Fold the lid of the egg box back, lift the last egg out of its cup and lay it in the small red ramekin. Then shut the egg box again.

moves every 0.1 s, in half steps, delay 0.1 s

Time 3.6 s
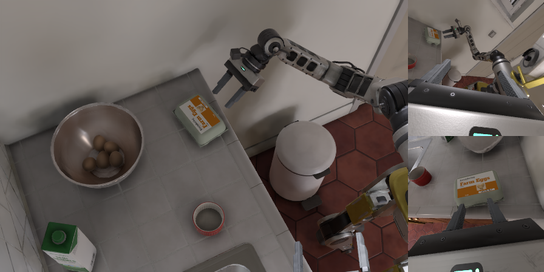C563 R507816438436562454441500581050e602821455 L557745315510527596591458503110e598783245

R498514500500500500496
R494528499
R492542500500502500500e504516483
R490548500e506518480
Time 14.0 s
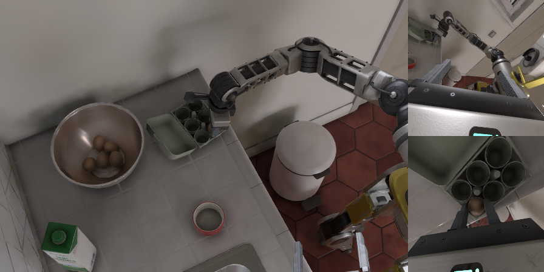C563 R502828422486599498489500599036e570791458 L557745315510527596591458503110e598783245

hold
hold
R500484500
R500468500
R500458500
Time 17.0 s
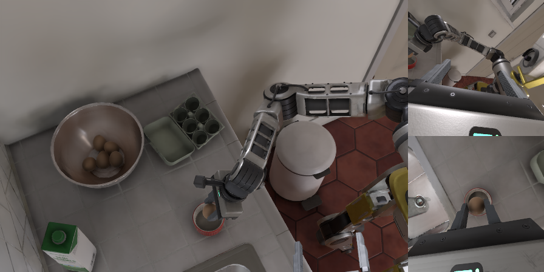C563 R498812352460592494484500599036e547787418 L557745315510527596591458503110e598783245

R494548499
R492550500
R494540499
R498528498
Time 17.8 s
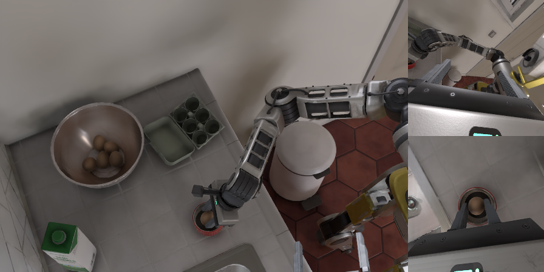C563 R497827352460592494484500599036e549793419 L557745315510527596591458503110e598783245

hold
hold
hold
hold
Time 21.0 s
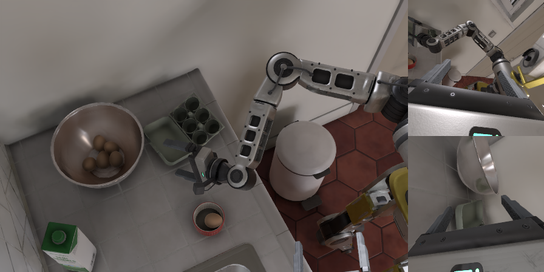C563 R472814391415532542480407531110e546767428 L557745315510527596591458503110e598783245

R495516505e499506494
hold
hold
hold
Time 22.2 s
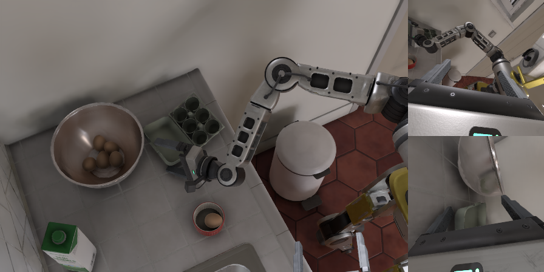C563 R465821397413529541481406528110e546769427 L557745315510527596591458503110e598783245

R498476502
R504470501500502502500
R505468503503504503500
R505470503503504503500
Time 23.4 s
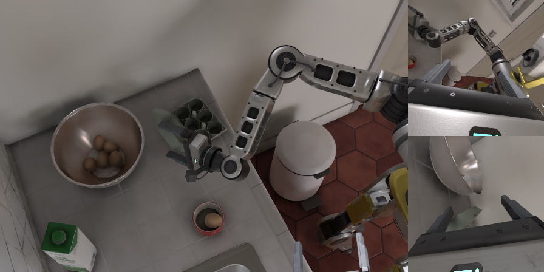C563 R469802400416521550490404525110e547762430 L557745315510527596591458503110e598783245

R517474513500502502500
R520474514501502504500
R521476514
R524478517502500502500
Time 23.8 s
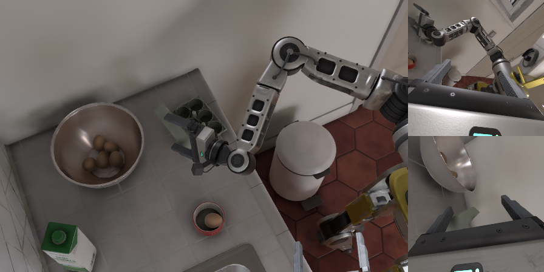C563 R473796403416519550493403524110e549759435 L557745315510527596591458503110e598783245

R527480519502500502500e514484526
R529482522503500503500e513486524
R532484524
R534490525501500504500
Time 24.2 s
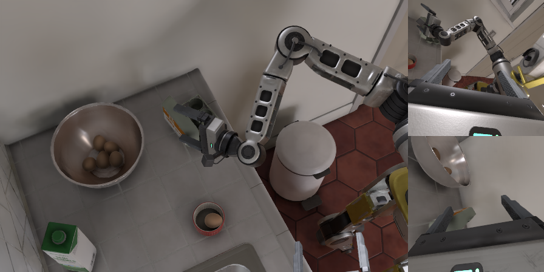C563 R480791407415517550494403523110e552756440 L557745315510527596591458502110e598783245

R539496528e521492532
R544506533e523488532
R547514539500502498500e526486535
R544526539497502495500e526490533
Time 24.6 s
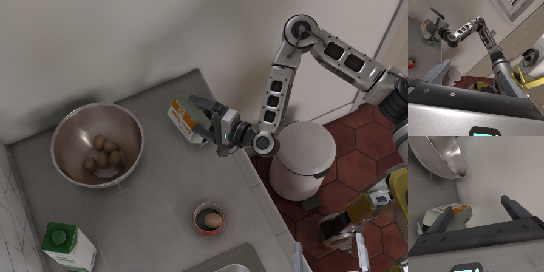C563 R489791414415515550496403522110e557754448 L557745315510527596591458503110e598783245

R541536536496500493500e522498526
R533540530496500493500e516496519
R526540525496500493500e513496513
R516534517497500495500e508498508
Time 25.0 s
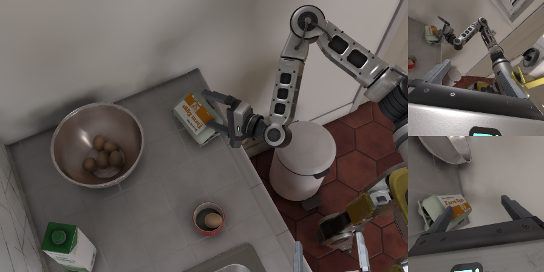C563 R497799421416521550491404525110e562753454 L557745315510527596591458502110e598783245

R510526510497502495500e503498503
R505514505e500498500
hold
hold
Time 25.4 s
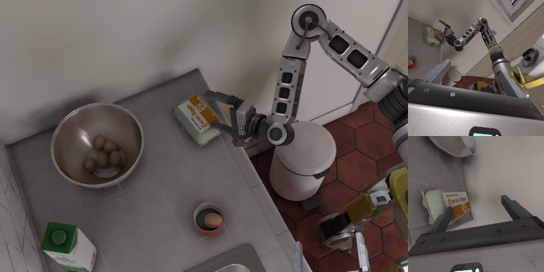C563 R499804423417524550488404527110e563753455 L557745315510527596591458503110e598783245

hold
R503488497
R511476493
R518464490
R525456484
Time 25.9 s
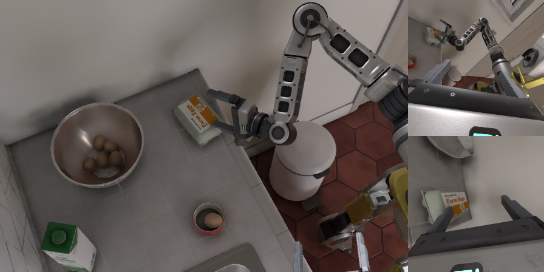C563 R501800422417525550488404527110e564752455 L557745315510527596591458503110e598783245

R536452478
R541452474
R539454475
R534462480
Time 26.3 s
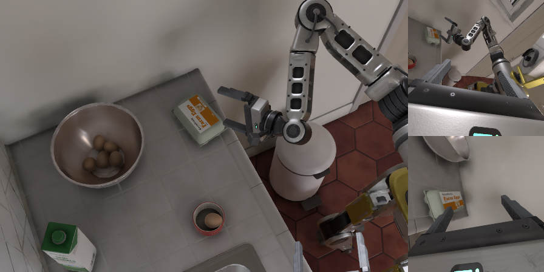C563 R509790417417525550488404527110e565748456 L557745315510527596591458503110e598783245

R526472486e498482490
R516480490e498484492
R509490494e499492494
hold
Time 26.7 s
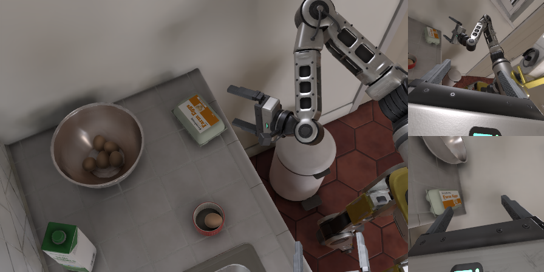C563 R514784415417525550488404527110e565745454 L557745315510527596591458502110e598783245

hold
hold
hold
hold
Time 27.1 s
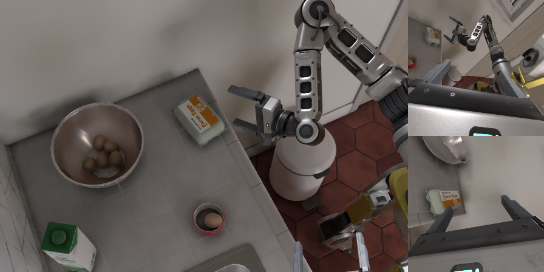C563 R514784414417524550488404527110e565744454 L557745315510527596591458503110e598783245

hold
hold
hold
hold
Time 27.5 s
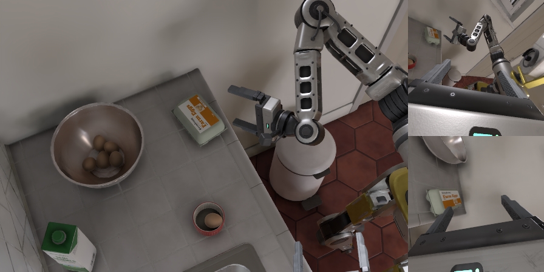C563 R514784414417525550488404527110e565744454 L557745315510527596591458503110e598783245

done
